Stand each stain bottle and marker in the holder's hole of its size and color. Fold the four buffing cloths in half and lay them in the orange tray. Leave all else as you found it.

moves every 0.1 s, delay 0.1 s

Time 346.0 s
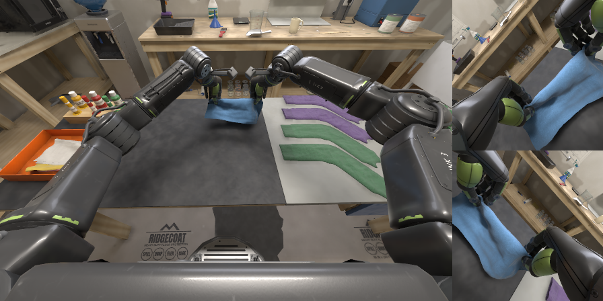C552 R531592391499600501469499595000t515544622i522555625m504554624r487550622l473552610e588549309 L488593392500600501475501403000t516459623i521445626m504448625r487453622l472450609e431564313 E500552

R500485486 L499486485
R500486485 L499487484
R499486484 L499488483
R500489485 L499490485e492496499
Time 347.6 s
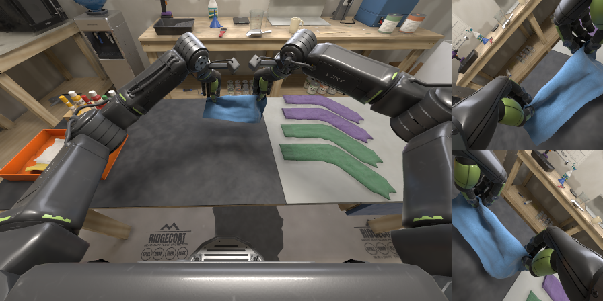C552 R531581380499600501469499595000t516544622i522555625m504554624r487550622l473552610e595543305 L488583380500600501476501403000t516459623i521445626m504448625r487453622l472450609e424561312 E500552

R497499496 L497499496
R494498492 L494498492
R491497486 L490498486
R487497481 L487497481
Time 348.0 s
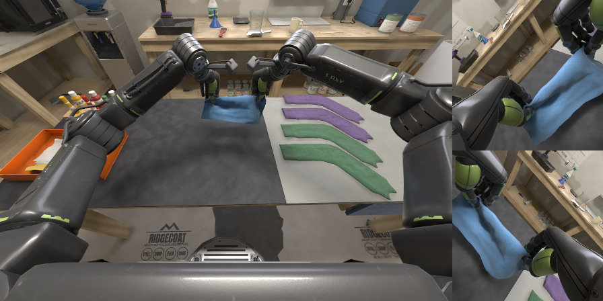C552 R529581378499600501469499595000t515544622i522555625m504554624r487550622l473552610e595543305 L487583378500600501476501403000t516459623i521445626m504448625r487453622l472450609e423562311 E500552

R483496476500499499500 L482496475
R480496472 L479496471499499500500
R478496469500499500500 L478497469
R479496469 L478497469
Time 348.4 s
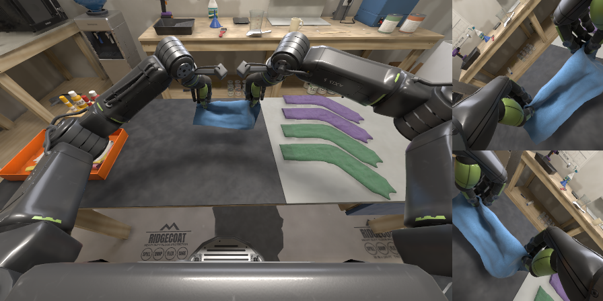C552 R522580368500600501468499595000t516544622i522555625m504554624r487550622l473552610e595542305 L479582368500600501477501403000t516459623i521445626m504448625r487453622l472450609e414564308 E500552

R479496470 L478496469500499500500
R478496470499499500500 L478496469
R478496470 L478496469
R479496470500499500500 L478496470499500500500e476497483
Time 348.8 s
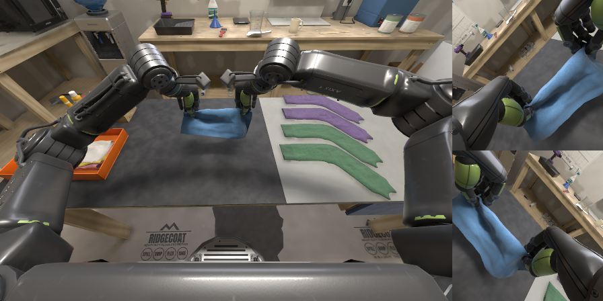C552 R512579355499600501467499594000t516544622i522555625m504554624r487550622l473552610e593540306 L470581354500600502478502402000t516459623i521445626m504448625r487453622l472450609e402566301 E500552

R480496470 L479496470
R480496470 L480496470499499500500
R483496474 L482497474i499511496
R486496479500499500500 L485497479
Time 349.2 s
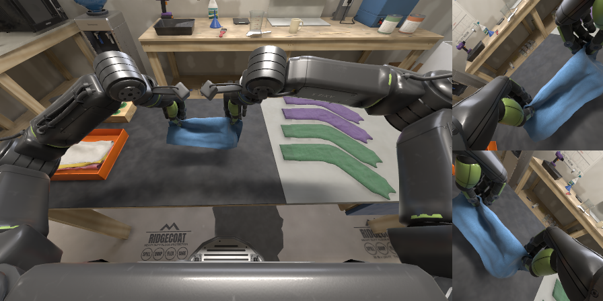C552 R503578343499600501467499594000t516544622i522555625m504554624r487550622l473552610e589538308 L461580342501600501479501402000t516459623i521445626m504448625r487453622l472450609e392565293 E500552

R491498486 L490498485
R495499491 L494498490
R498499495
hold
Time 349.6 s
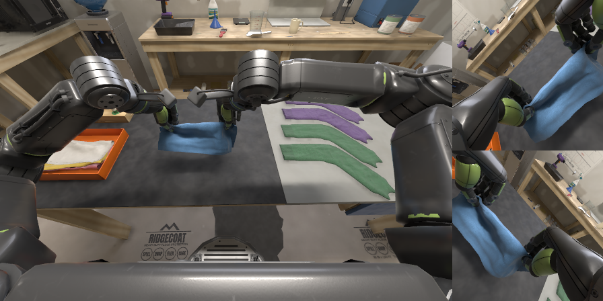C552 R499577338499600501466499594000t516544622i522555625m504554624r487550622l473552610e585537310 L457579336501600501479501402000t516459623i522445626m504448625r487453622l472450609e387565288 E500552

hold
hold
hold
R502499499
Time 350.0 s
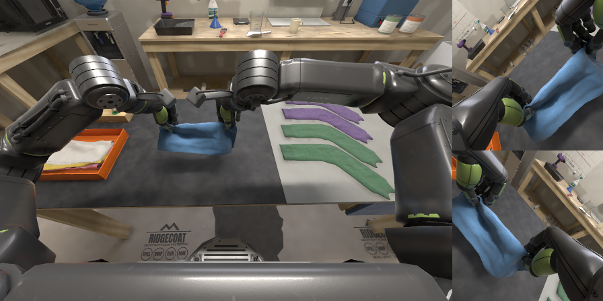C552 R499577337499600501466499594000t516544622i522555625m504554624r487550622l473552610e585536310 L457579336500600501479501402000t516459623i522445626m504448625r487453622l472450609e387565288 E500552

R503499499 L501499499
hold
hold
hold
B500501500
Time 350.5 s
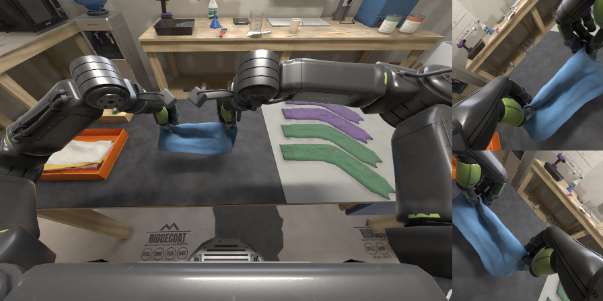C552 R500577337499600501466499594000t516544622i522555626m504554624r487550622l473552610e585536310 L457579337500600501479501402000t516459623i522445626m504448625r487453622l472450609e387565288 E500552

B500506500
B500513500
B500521500
B499528500
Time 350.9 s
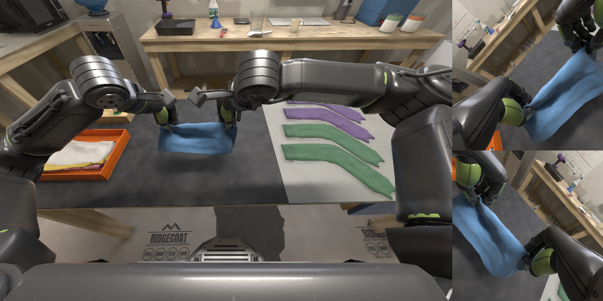C552 R499577337499600501466499594000t516544622i522555626m504554624r487550622l473552610e585536310 L457579336500600501479501402000t516459623i522445626m504448625r487453622l472450609e387565288 E500552

B499534500
B499539500
L499499499 B500545500
B499551500
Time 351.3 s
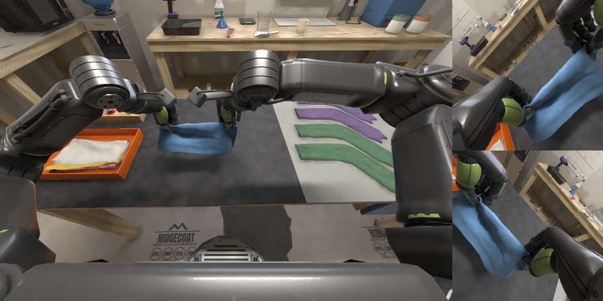C552 R500577337499600501466499594000t516544622i522555626m504554624r487550622l473552610e587536310 L457579336500600501479501402000t516459623i522445626m504448625r487453622l472450609e389565288 E500552

B499555500
B499559500
B499561500
B499563500
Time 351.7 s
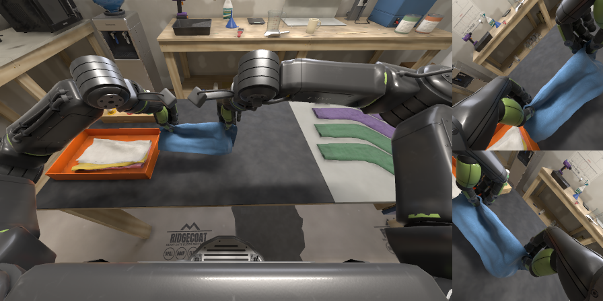C552 R500577337499600501466499594000t516544622i522555626m504554624r487550622l473552610e585537310 L457579337500600501479501402000t516459623i522445626m504448625r487453622l472450609e387565288 E500552

B499565500
B499566500
B499566500
B499563500
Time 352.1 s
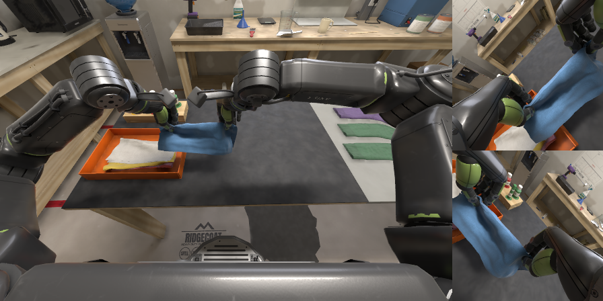C552 R500577337499600501466499594000t516544622i522555626m504554624r487550622l473552610e589536310 L457579337500600501479501402000t516459623i522445626m504448625r487453622l472450609e390565288 E500552

B499562500
B500559500
B500555500
B499552500
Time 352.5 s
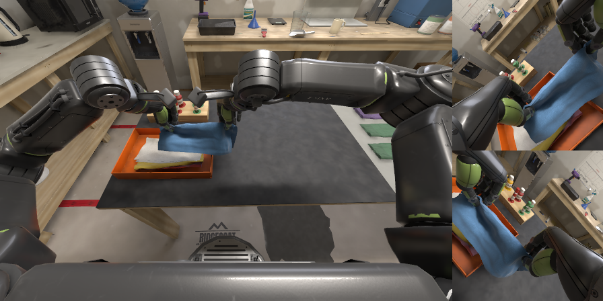C552 R500577338500600501466499594000t516544622i522555626m504554624r487550622l473552610e589537310 L457579337501600501479501402000t516459623i522445626m504448625r487453622l472450609e391565288 E500552

B499547500
B499541500
B499535500
B500529500
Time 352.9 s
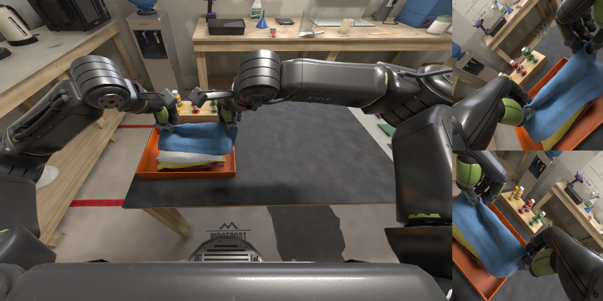C552 R500577337500600501466499594000t516544622i522555626m504554624r487550622l473552610e588537310 L458579337501600501479501402000t516459623i522445626m504448625r487453622l472450609e390565288 E500552

B500523500
B500515500
B500508500
hold
